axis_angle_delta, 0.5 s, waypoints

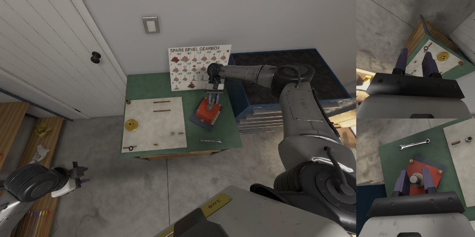R 430 -381 1007, -66 36 -66, 50 87 -2, 31. L 360 330 1098, 0 0 -100, 100 -4 0, 36. Base. Head -28 68. Camera 210 -27 1628, 33 -18 -93, -47 -88 0

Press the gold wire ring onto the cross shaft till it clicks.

right rotation: -0.47 -0.88 0.00 12.7
left position: 0.0 -0.1 0.0
base: 0.0 0.0 0.0
head: 0.2 0.0
